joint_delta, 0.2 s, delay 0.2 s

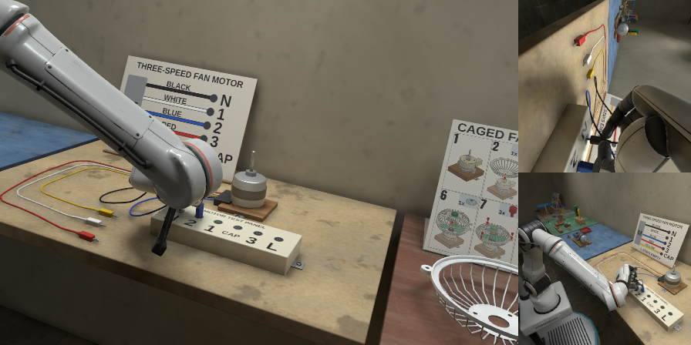R joints 58 19 106 37 100 140, 547 -302 71, 85 -1 -53, 8 99 10, 0, tips 24 52 154, 26 80 156, 9 64 89, -15 62 79, -31 60 72. Torso joints 309. Base. Camera -211 -757 444, 88 35 -33, 40 -91 13

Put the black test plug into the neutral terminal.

R500502501501498499500t503517492i503483492m500500500r500501499l501500500
